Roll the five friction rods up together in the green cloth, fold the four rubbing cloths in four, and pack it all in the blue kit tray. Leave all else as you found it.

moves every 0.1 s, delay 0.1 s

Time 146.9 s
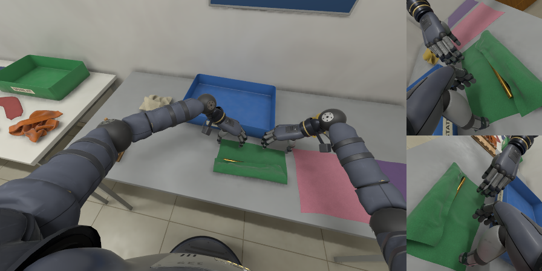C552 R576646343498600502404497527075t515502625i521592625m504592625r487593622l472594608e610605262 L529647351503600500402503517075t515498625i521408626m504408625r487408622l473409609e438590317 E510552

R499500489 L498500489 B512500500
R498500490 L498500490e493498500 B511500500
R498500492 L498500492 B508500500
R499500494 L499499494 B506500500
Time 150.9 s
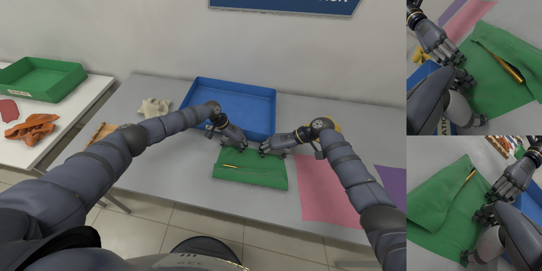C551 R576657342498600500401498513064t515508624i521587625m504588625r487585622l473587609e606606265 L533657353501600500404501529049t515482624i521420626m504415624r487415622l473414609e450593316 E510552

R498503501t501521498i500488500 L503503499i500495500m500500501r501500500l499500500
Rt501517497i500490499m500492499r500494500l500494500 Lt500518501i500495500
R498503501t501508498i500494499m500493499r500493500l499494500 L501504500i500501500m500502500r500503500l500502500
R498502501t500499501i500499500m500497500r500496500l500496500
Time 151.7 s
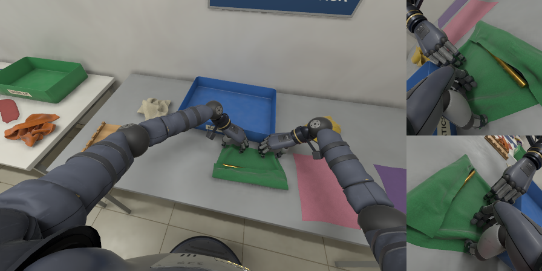C552 R574657343498600500401498513042t515522624i521578625m504579625r487579622l472581609e605606265 L535657352501600500404501529057t514491624i521419625m504419625r488420622l472419609e451593316 E510552

R499503500i500498500m500498500r500498500l500498500 L502504499t502476497i500511499m500507499r500503500l500503500
R499504501t500494501 L503504499t502480496i500511499m500509499r500506500l500506500
R499504501t500500501i500497500m500497500r500497500l500497500 Lt499509502i500497501m500502501r500501500l500501500
R499504500t500508499i500497499m500498499r500494500l500494500 L501503500t499516503i500493501
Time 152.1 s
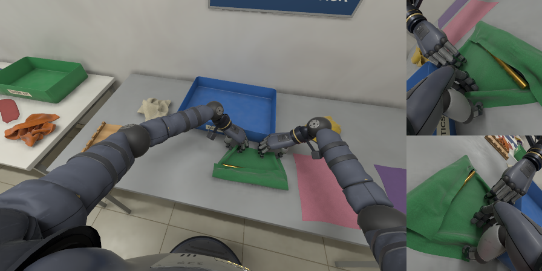C552 R573657343498600500401498513047t515515624i521577626m504578625r487578622l472580609e605607266 L536658352502600500404502529021t517465621i521432624m504427624r488426622l472424609e452593316 E510552

R499505500t501517498i500493499m500496499 L501503500t499513502i501493501m500500501r500500499l501500500
R498504500t502524495i499490498m500495499r500496500 L501505500t499509501i500499500m500501500r500501500l500501500
R497504501t502516497m500495499r500497500l500497500 L501505500t500503501i500503500m500503500r500503500l500503500
R497503501t501512497i500492499m500494499r500495500l500495500 Lt500495500i500504500r500505500l500505500
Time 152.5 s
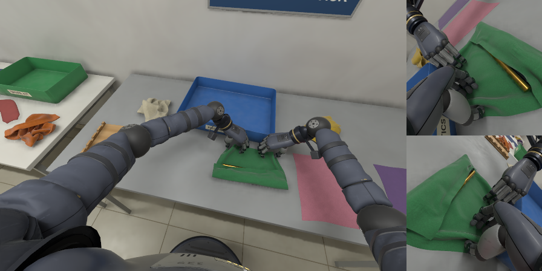C551 R573658343498600500401498513021t516534621i521568624m504572624r487572622l472574609e604607266 L536657352502600500404502529037t515477624i521425625m504426625r488426621l473424609e452593316 E510552

R498502501t500505499m500495500r500495500l500495500 L501504500t501486498i500507499m500503499
R499503501t500502500m500496500r500495500l500495500 Lt501478494i500510497m500505498r500504500l500504500
R499503501t499499501r500496500l500496500 L503504499t501481495i500510498m500506499r500504500l500504500
R499503500t499496502i500500501m500499501r500496500l500496500 Lm500505499r500504500l500504500
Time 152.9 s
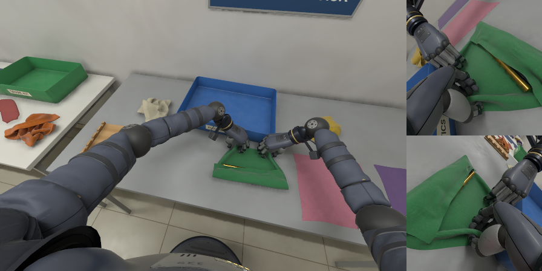C552 R572658343497600500401497513009t517540620i521562623m504566623r487566622l472568609e604607266 L537658352502600500404502529013t516461620i521433624m504431624r488431621l472429609e453594315 E510552

R499503500m500499501 L501503500i500506499m500505499r500504500l500504500
R499503500m500499501r500498500l501498500 L501503500m500504500r500504500l500504500
R498504500t500500501i500500501m500498500r500498500l501498500 L501503500t500500501
R498504500t500502500i500499500r500498500l500498500 L501504500i500501500r500502500l500502500
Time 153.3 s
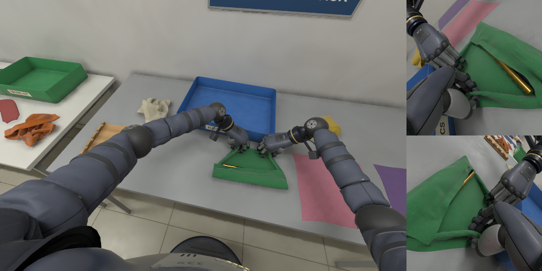C552 R571658343497600501401497513010t516537622i521561624m504564624r487562622l472564609e604607266 L538658351502600500404502529001t516454619i521440623m504436623r488436621l472434609e454594315 E510552

R498504500t500505499i500498500m500497500r500498500l500498500 Lt500498500i500503500m500503500r500502500l500502500
R498504501t501509497i500495499m500496500r500498500l500498500 L500504500t500496499r500502500l500502500
R498503501t501509497i500495499m500496500l500498500 L501504500t501495498i500503499m500503500r500502500l500502500
R499503500t501509497i500495499m500497500r500498500l500498500 Lt501493497i499504499m500503500r500502500l500502500
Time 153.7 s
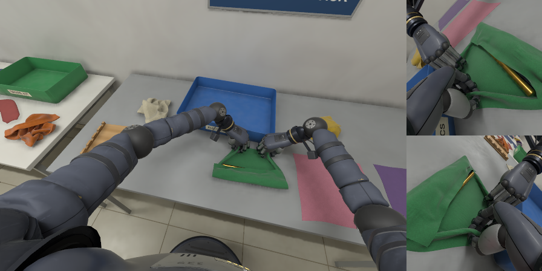C551 R570658343498600500401497513000t516543620i521557623m504560624r487560622l472562609e603607266 L538658351503600500404503529000t516455620i521442623m504439623r488439621l472437609e455594315 E510552

R499504500m500497500r500498500l500498500 L501504500r500502500
R499504500t501509497i499494499r500498500l500498500 L501504500i500505499m500502500
R499503500m500497499r500498500l500498500 L501504500t501492497m500502500r500501500l500501500
R498503501t500508497r500498500l500498500 L502504500i500506499m500502500r500501500
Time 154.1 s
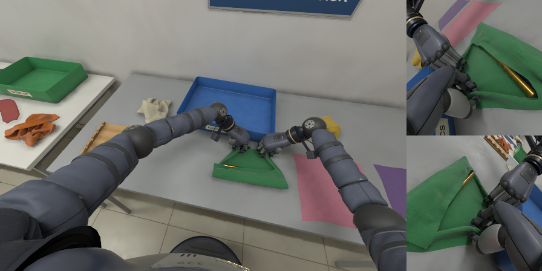C551 R570658343498600501401498513000t516543621i521556624m504558624r487557622l472559609e603607266 L539658351502600500404502529000t516455620i521442623m504441623r488441621l472439609e455594315 E510552

Rt500505498i500496499m500499500r500498500l500498500 Lm500502500l500501500
Rt500502500i500498500r500498500 Lt502491497r500501500l500501500
Rt500499501i501500500m500501501 Lm500502500r500501500l500502500
Rt500498501l500499500 Lt501492498r500502500
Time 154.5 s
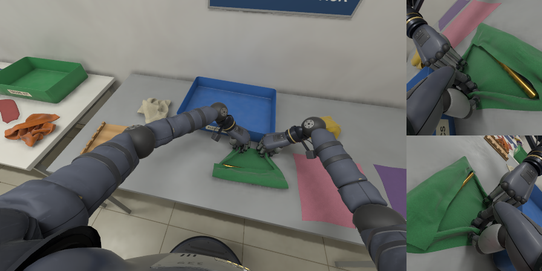C551 R569658343498600500401498513000t516542622i520555624m504556624r487555622l472557609e603607267 L539658351502600500404502529000t515455621i521442624m504442624r488442621l472440609e455594315 E510552

Rt500498501m500501501r500499500 Lt501495498i500504499m500501500
Rt499496501i500501501 Lt501497499i500503499l500501500
R500504500i500502501m500501501 Lt501500500i500501500m500499500r500501500
Rt500497501i500501501 Lt501501501
